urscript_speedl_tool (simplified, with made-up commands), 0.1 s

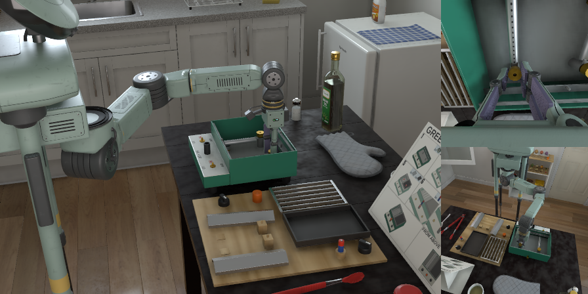R 132 848 1632, 0 100 0, -15 0 99, 23. Base. Camera 939, -2 45 89, 100 4 0

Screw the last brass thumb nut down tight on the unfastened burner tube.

speedl(in_tool([0.000, 0.000, 0.000, 0.01, 0.00, -0.41]), a=5)
rq_move(182)
set_base([0.000, 0.000, 0.00])
